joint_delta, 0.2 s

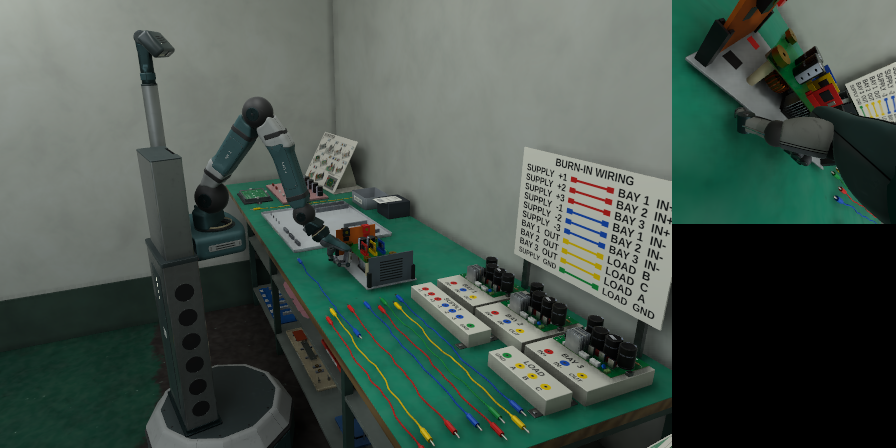R joints 43 28 136 -23 -23, 386 -302 811, -11 -22 -97, 91 -42 -1, 0, tips 92 37 92, 21 32 70, 6 35 74. Torso joints 581. Base. Camera -385 -1646 1527, 46 82 -33, 87 -50 -3

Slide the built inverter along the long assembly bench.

R497508504467503500t500499500i500499500m500500500 B500500500
